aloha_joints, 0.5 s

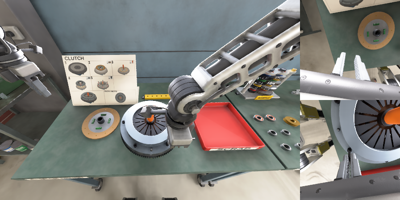R joints 129 17 -128 134 -74 49 6, 271 -72 146, 0 0 -100, 100 4 0, 5. L joints 81 73 -66 95 -91 107 1, 419 420 233, -1 0 -100, -34 -94 1, 24. Torso joints 464. Base. Head 0 45. Camera 121 0 490, 71 0 -71, 0 -100 0
[1.422, 1.271, -1.146, 1.650, -1.586, 1.861, 0.017, 0.22, 2.252, 0.292, -2.237, 2.333, -1.296, 0.848, 0.104, 0.05, 0.464, 0.000, 0.000, 0.000, 0.001, 0.786]

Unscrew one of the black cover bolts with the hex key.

[1.422, 1.271, -1.146, 1.651, -1.586, 1.861, 0.018, 0.22, 2.389, 0.153, -2.343, 2.337, -1.157, 0.669, 1.206, 0.00, 0.464, 0.000, 0.000, 0.000, 0.001, 0.786]
